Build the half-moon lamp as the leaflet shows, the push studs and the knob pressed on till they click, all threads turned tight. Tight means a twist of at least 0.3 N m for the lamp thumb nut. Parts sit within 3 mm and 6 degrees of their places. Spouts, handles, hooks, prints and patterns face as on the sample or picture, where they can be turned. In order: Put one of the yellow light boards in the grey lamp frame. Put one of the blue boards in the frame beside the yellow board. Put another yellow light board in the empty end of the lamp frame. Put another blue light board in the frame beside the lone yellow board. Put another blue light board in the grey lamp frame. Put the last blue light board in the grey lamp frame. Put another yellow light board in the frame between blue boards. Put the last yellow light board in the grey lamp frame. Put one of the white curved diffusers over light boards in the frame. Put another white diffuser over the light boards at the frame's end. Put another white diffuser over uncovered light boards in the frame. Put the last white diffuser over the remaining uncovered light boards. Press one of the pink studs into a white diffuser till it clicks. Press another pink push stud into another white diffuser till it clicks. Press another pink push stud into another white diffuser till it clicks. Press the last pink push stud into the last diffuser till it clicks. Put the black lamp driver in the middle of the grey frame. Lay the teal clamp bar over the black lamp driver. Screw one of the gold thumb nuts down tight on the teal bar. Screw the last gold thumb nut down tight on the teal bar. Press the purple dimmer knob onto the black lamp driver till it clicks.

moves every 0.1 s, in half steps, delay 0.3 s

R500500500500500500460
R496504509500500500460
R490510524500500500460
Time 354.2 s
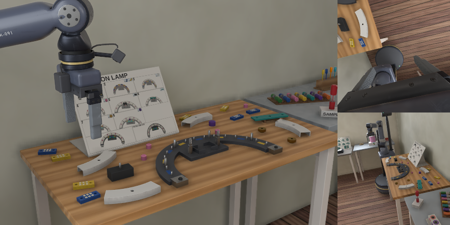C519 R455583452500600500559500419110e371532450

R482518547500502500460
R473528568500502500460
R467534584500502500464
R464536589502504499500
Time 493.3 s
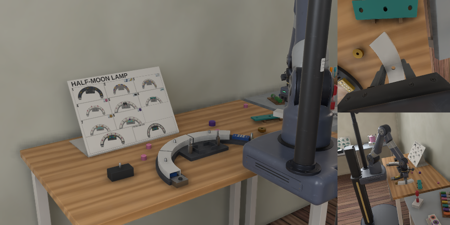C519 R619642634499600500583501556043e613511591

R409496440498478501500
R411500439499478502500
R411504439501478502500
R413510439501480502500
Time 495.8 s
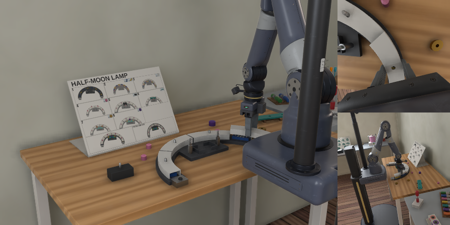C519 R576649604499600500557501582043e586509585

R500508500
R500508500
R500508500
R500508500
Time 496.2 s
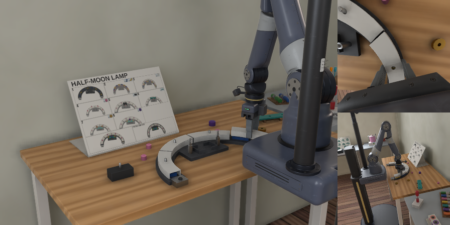C519 R577651604499600500557501582043e586510587

R502508499
R502508499
R502508499
R500506500
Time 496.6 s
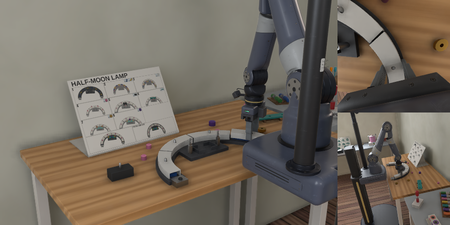C519 R577653604499600500557501582043e585512589

hold
hold
hold
hold
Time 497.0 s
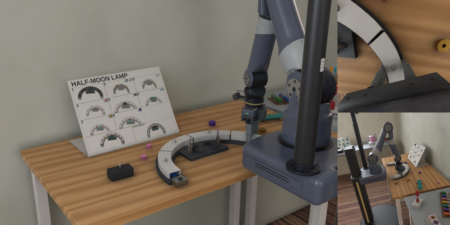C519 R577654604499600500557501582043e584513590

hold
hold
R502500499500500500510
hold
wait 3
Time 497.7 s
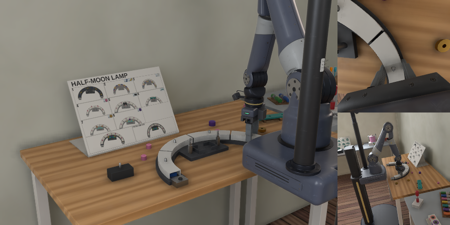C519 R577654604499600499557501582052e584513590

hold
R500482500
R501462504501500502494
R505448528
R509446556
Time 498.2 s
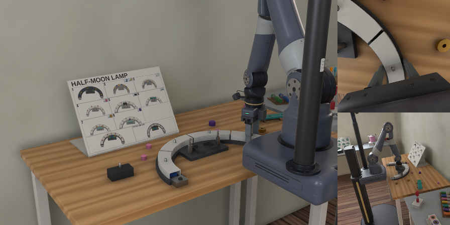C519 R577653604499600499557501582053e585512589

R513460584
R513480602
R516492610
R516498610
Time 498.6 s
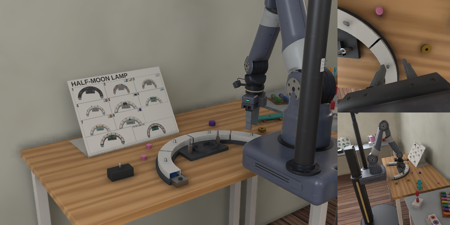C519 R578642615498600500557501582047e591507583

R516500610
R516500610
R516500610
R517500607
